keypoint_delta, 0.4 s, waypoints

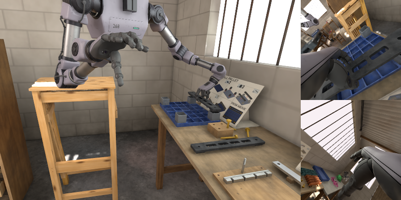R -51 57 459, 53 56 -64, 50 -81 -29, 96, tips 15 -12 123, 26 105 124, 5 106 125, -16 106 122, -40 102 103. L 391 376 1214, 0 100 1, 98 0 22, 52, tips 14 -14 124, 24 -81 125, 5 -81 126, -12 -43 56, -28 -40 50. Base. Camera 482, 1 31 95, 100 -3 0

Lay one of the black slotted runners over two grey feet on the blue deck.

R500500500t500500500i500500500m500500500r500500500l500500500 L500504504487499494516499498t503467492i499517497m500518495r500500500l500501500 B500500500
